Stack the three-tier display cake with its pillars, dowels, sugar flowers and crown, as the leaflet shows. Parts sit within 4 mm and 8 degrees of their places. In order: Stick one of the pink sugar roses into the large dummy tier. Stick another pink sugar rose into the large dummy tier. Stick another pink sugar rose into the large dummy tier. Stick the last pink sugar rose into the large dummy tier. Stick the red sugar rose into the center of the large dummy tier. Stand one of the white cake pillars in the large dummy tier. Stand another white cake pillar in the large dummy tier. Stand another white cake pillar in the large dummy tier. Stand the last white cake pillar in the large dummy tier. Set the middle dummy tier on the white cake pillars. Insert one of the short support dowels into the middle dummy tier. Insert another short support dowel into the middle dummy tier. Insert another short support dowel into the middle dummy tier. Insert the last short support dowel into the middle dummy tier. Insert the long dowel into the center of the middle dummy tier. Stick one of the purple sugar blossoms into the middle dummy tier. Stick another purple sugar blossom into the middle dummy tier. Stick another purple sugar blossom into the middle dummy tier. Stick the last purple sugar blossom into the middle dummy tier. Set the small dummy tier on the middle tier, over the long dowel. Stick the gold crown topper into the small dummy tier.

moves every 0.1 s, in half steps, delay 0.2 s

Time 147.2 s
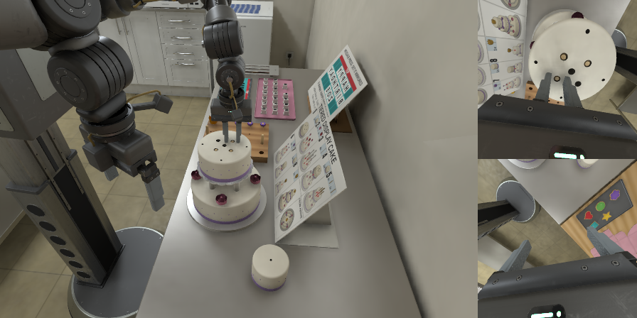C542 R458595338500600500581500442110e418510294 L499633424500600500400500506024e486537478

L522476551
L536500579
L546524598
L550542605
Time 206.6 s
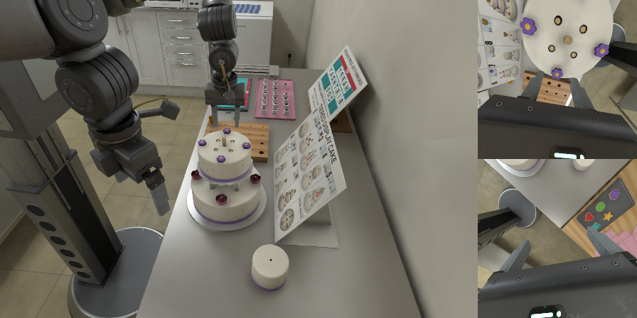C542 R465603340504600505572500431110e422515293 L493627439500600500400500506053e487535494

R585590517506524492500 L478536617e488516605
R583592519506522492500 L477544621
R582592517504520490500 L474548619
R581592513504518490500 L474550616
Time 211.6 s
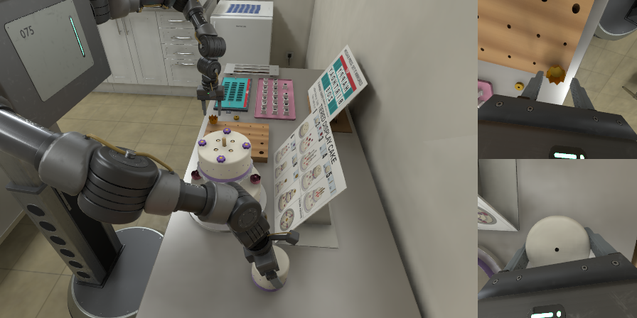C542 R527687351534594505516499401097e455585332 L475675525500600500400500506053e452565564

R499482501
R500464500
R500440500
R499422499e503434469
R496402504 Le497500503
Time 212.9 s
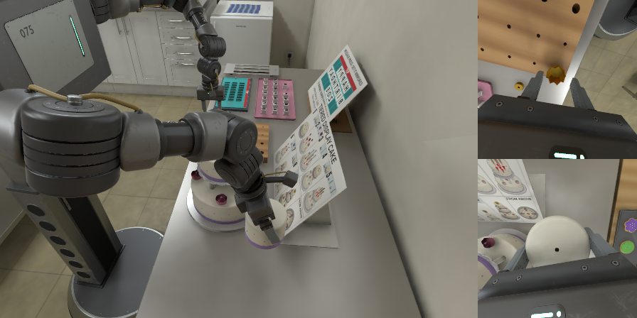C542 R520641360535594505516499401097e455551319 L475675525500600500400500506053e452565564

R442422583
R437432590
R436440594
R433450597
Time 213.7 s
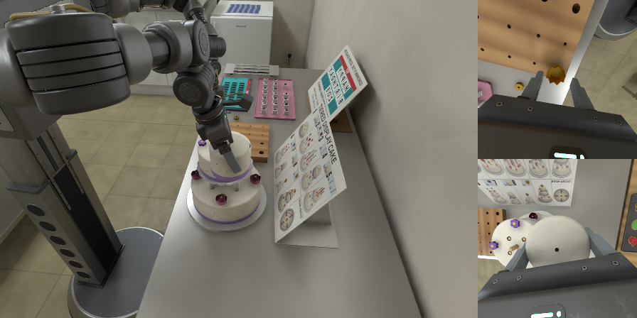C542 R497617393534594505516499401097e458533334 L475675525500600500400500506053e452565564

R432488599e508456599
R443496582e505470585
R459502558e504490561
R477504531
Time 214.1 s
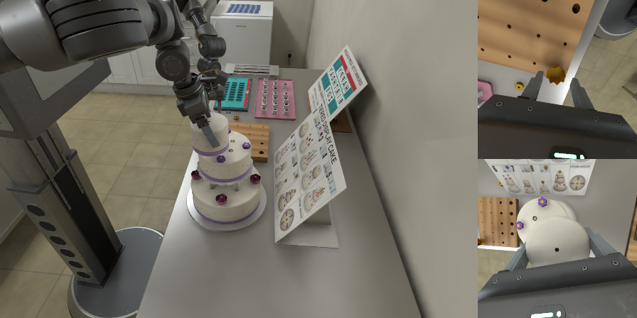C542 R485615411534594505516499401097e460525352 L475676525500600500400500506053e452565564

L500498497
hold
hold
hold
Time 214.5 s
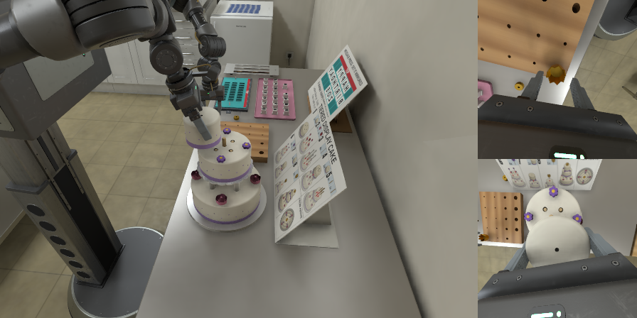C542 R482615415534594505516499401097e460525357 L475675525500600500400500506053e452565564

R514498506
R530496510
R551496517
R561496519
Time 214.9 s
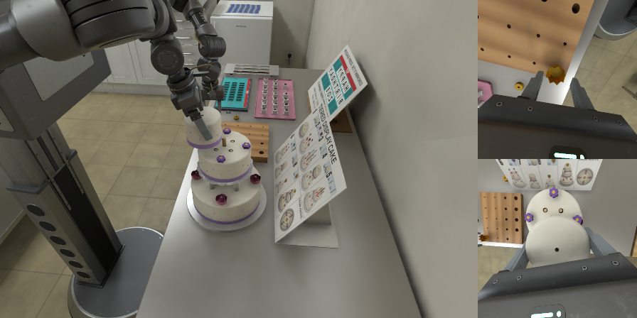C542 R484615416534594505516499401097e460526357 L475675525500600500400500506053e452565564

R558500519
R542500514
R523500509
hold
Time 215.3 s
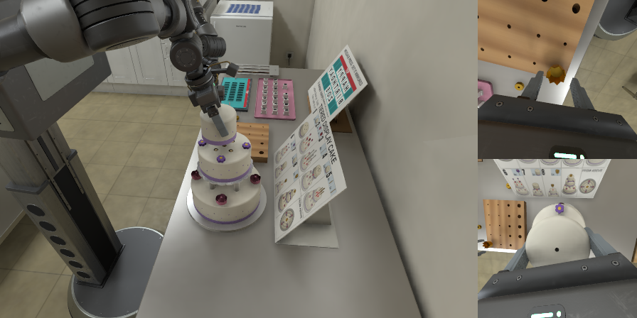C542 R495615419534594505516499401097e461528361 L475676525500600500400500506053e452565564

hold
hold
hold
R501510501
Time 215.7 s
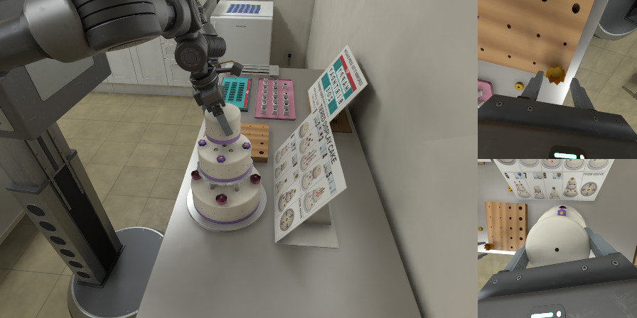C542 R496615420534594505516499401097e461528361 L475675525500600500400500506053e452565564

R501522501
R500526500
R499524499
R499524499
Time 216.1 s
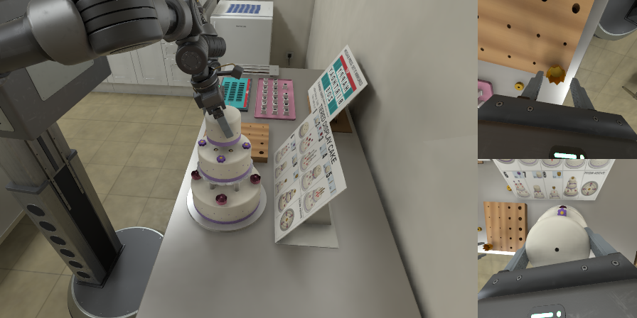C542 R496618420534594505516499401097e462530361 L475675525500600500400500506053e452565564

R499528499
R500530500
R500530500
R500520500
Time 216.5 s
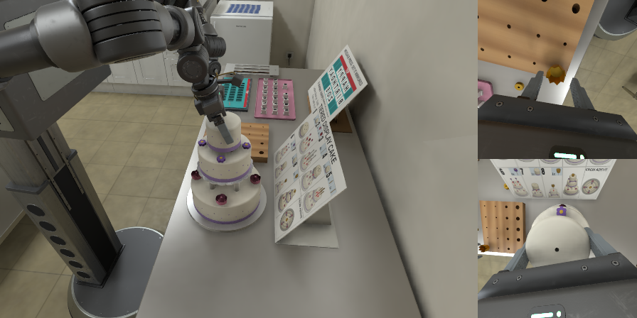C542 R496624420534594505516499401097e463534361 L475675525500600500400500506053e452565564

hold
hold
hold
hold
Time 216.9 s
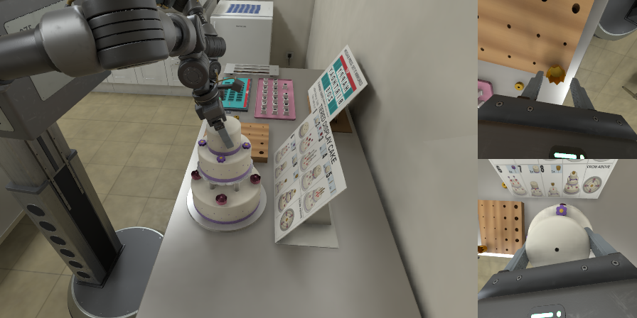C542 R496626420534594505516499401097e463536362 L475675525500600500400500506053e452565564

R500504500500500500513
hold
hold
hold
hold
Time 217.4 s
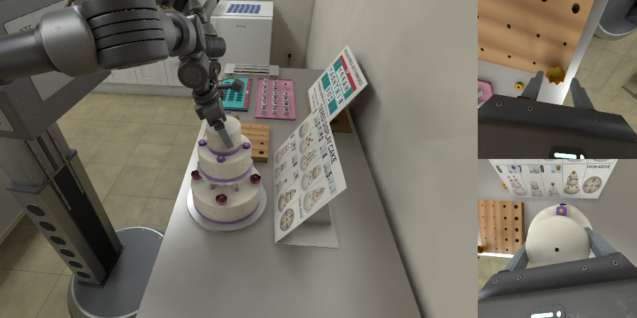C542 R496626420534594505516499401110e463536362 L475675525500600500400500506053e452565564

hold
R499488499
R499470499
R500446500
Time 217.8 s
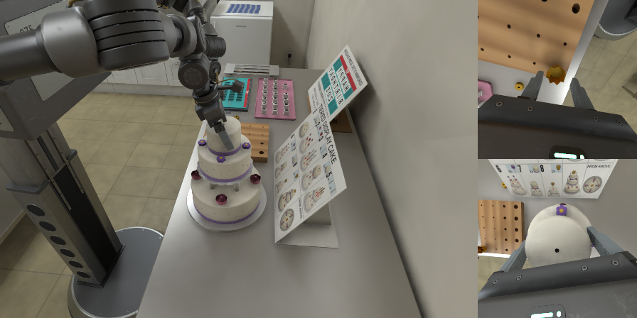C542 R496625420534594505516499401110e463536362 L475675525500600500400500506053e452565564

R500428500e486444497
R496426496501498501500
R492438486500496503500
R482460465499488507500
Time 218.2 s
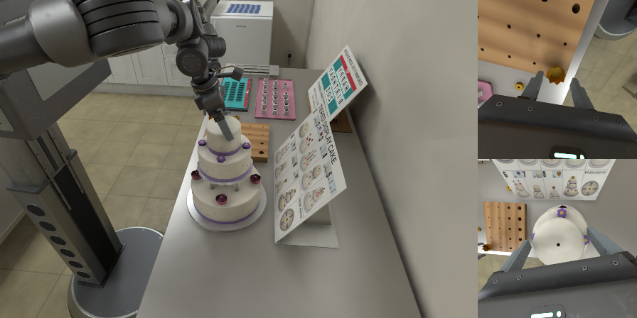C542 R496614420534594505516500401110e461527361 L475675525500600500400500506053e452565564

R472478440497478508500
R461498418496470513500
R451512402497468514500
R448522394497470514500
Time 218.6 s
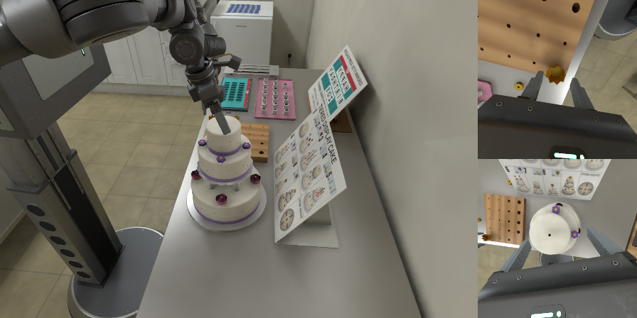C542 R491609410529595508528499404110e459523349 L475676525500600500400500506053e452565564

R445528391496472513500
R447532395494474511500e468512402
R448534396494476511500e465512408
R450536395494476511500
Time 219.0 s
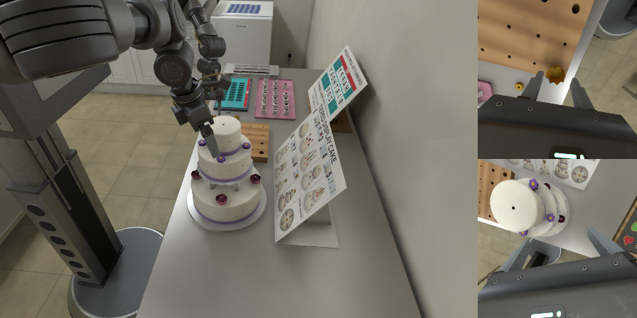C542 R482614390519598510546500411110e454525328 L475675525500600500400500506053e452565564

R448540394494476511500
R448544394494476508500
R448544394494476508500
R450546395493476510500
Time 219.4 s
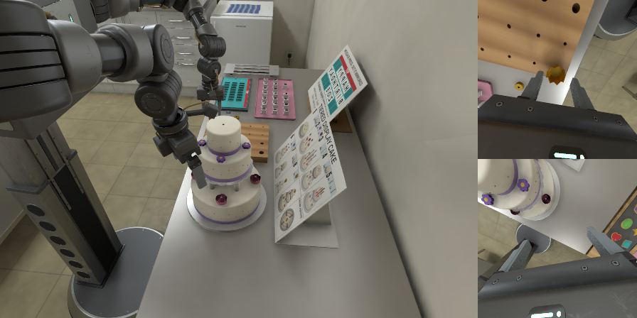C542 R472621371512599509559500419110e446529311 L475675525500600500400500506053e452565564

R451546396490474510500e451524433
R452548401490472510500e455522446
R455550406490468510500
R462546422490472510500
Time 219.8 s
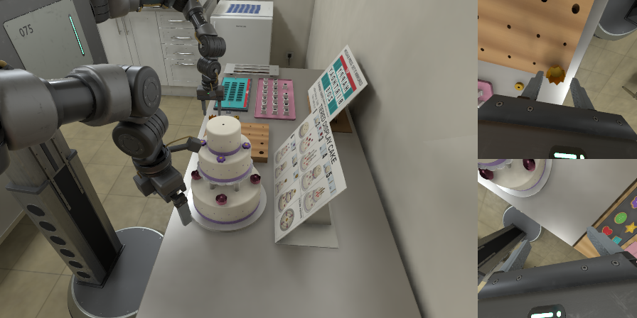C542 R464630351505600505572500431110e437535298 L475675525500600500400500506053e452565564

R473542445491480506500
R485528467494490503500
hold
hold
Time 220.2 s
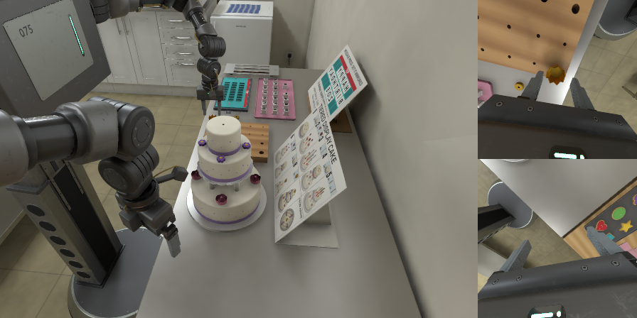C542 R458638340500600500581500442110e433540292 L475675525500600500400500506053e452565564

R500500500
R500500500
L499502499
L500518500
L499536501
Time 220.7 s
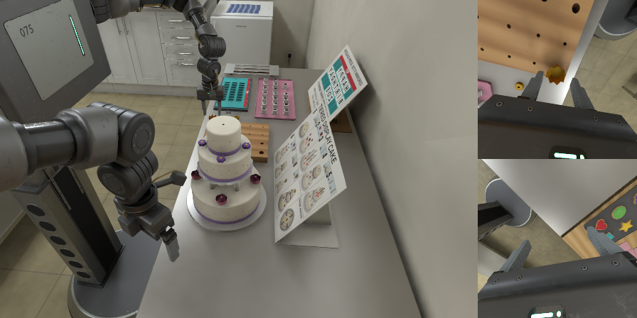C542 R458638339500600500581500442110e433540292 L475675525500600500400500506053e452565564

L500550503
L500550500
L500534500
hold
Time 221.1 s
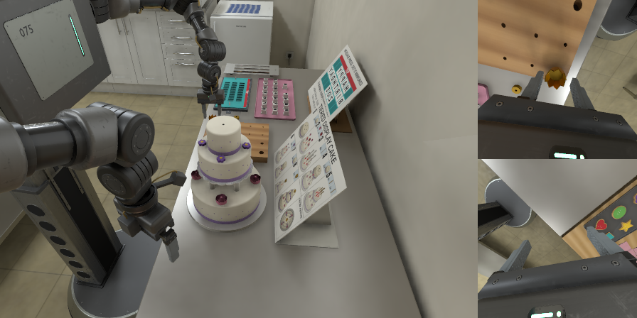C542 R458638339500600500581500442110e433540292 L475682525500600500400500506053e454569562

hold
hold
hold
hold
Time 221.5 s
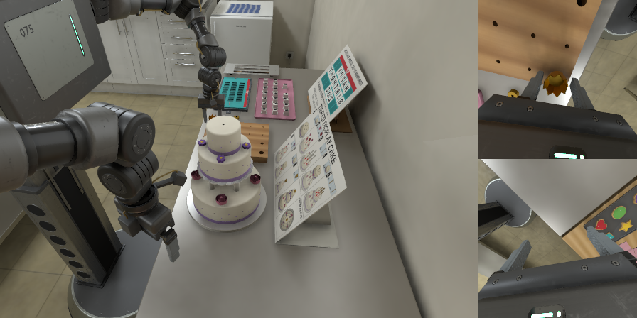C542 R458638339500600500581500442110e433540292 L475685525500600500400500506053e454570562

hold
hold
L499500501500500500497
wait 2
L500500500500500500497
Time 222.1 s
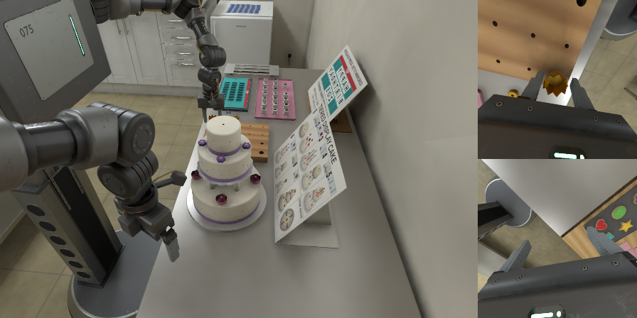C542 R458638339500600500581500442110e433540292 L475685525500600500400500506053e454570562

hold
L500500500500500500497
hold
L500500500500500500497
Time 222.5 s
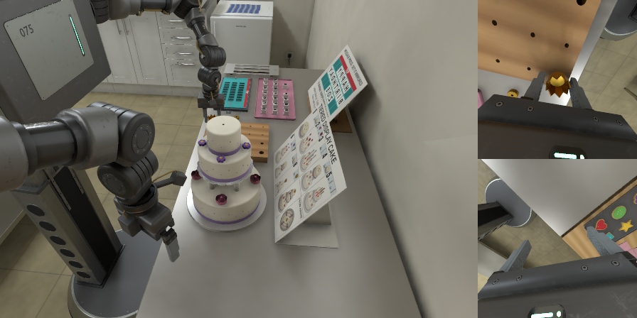C542 R458638339500600500581500442110e433540292 L475685525500600500400500506044e454570562

hold
L500500500500500500497
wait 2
L500488500
L500468500
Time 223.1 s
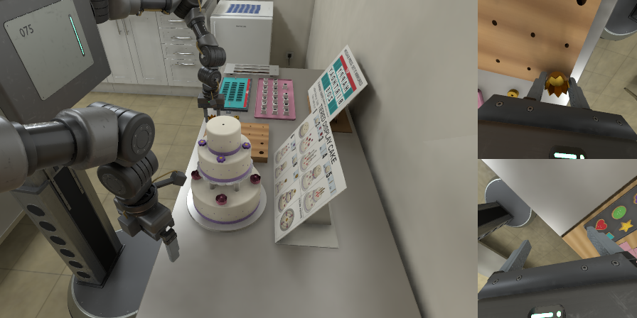C542 R458638339500600500581500442110e433540292 L475685525500600500400500506042e454570562

L500446497
L501432493
L503422477
L509412452
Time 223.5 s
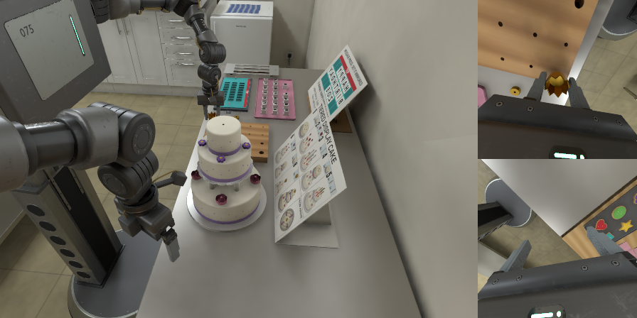C542 R458638339500600500581500442110e433540292 L475679525500600500400500506042e452566564

L510410428
L513410414e551456461
L515412407
L516412405
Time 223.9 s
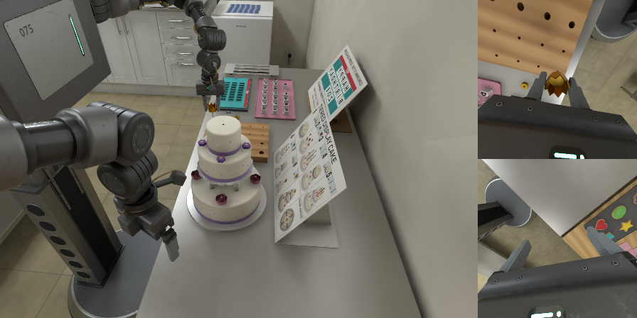C542 R458638339500600500581500442110e433540292 L477663516500600500400500506042e456560561

L516414403
L515416401
L515418401e558440417
L515420401e553422411
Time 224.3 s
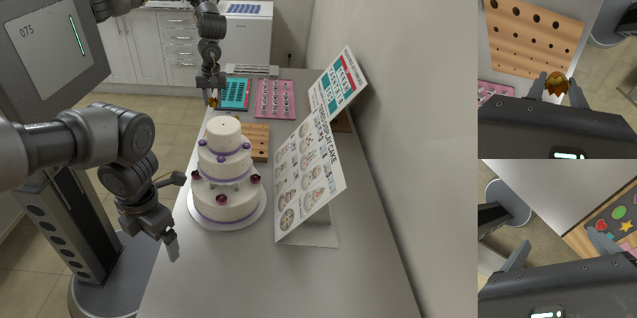C542 R458638339500600500581500442110e433540292 L480646498500600500400500506042e468551549

L516420400e544418411
L515422398e537428407
L513424397e529424404
L516424397e520420401
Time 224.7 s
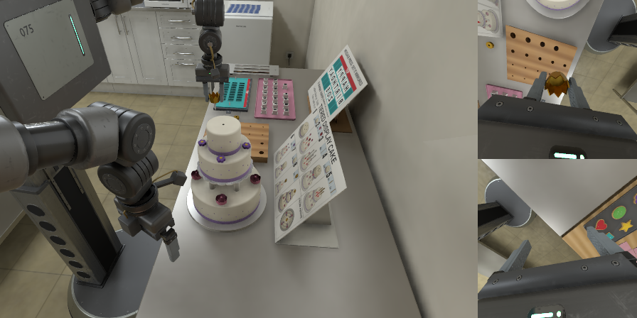C542 R458638339500600500581500442110e433540292 L483629477500600500400500506042e477537532

L516426397e513428402
L518428395e509442407
L516430391e506450407
L518432390e502454402
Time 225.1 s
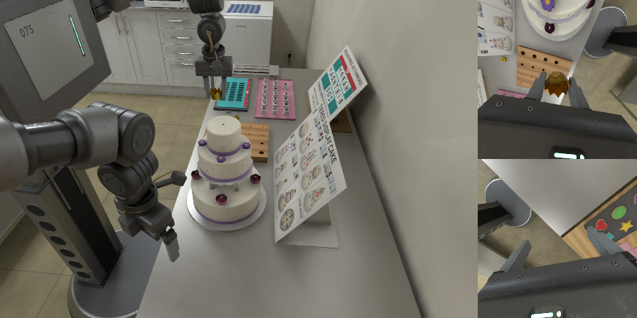C542 R458638339500600500581500442110e433540292 L486617460500600500400500506042e480523514

L516438388e496456400
L516442388e484446392
L516454388e481454392
L516470394e484474398
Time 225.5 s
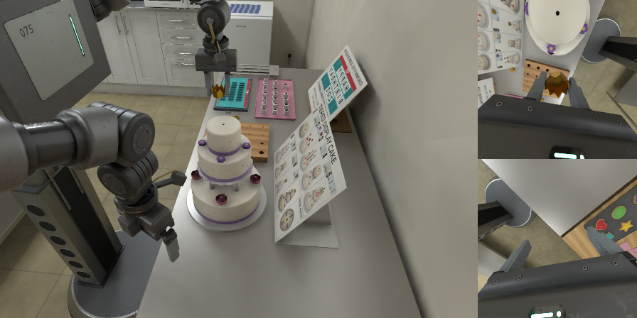C542 R458638339500600500581500442110e433540292 L490605440500600500400500506042e480515494

L513494414e493500419
L510520445e503518446
L507530476e507522476
L503522494e506514494
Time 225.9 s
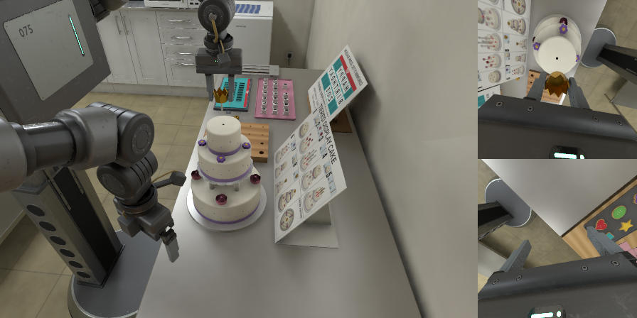C542 R458638339500600500581500442110e433540292 L492600421500600501400500506042e478512478

hold
L499498501499500499500
hold
L499500499
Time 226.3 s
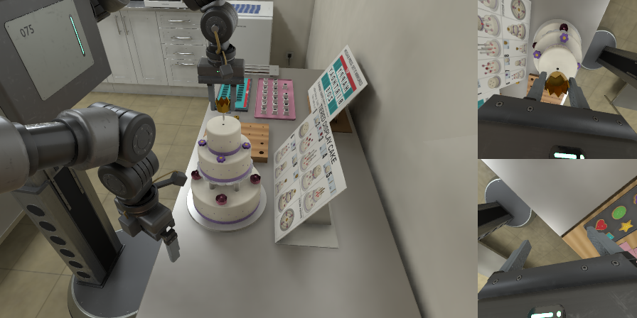C542 R458638339500600500581500442110e433540292 L493604420500600500400500506042e479514477

L499510499
L499518499
L499522499
L499522501
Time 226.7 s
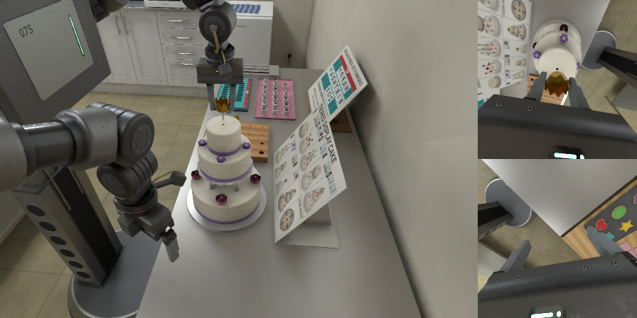C542 R458638339500600500581500442110e433540292 L493605419500600500400500506042e479515477

L499528501
L500534500
L500538500
L500536500
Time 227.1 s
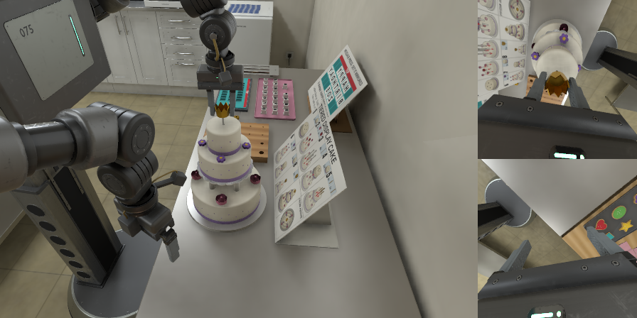C542 R458638339500600500581500442110e433540292 L493609419500600500400500506042e481519476

L500524500
L500510500
hold
hold
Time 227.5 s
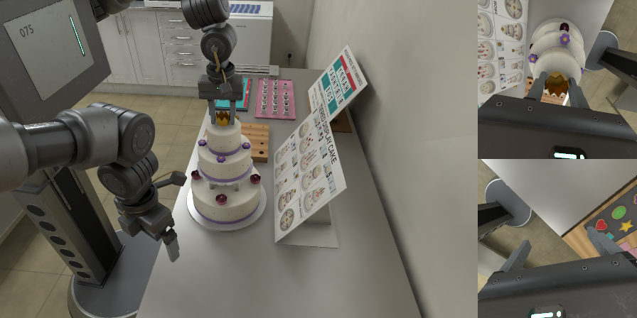C542 R458638339500600500581500442110e433540292 L493615419500600500400500506042e482522476

L499500501500500500538
hold
hold
L500500500
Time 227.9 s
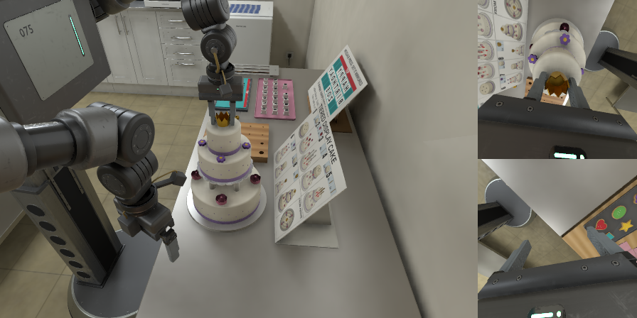C542 R458638339500600500581500442110e433540292 L493615419500600500400500506042e482522476

hold
hold
hold
hold
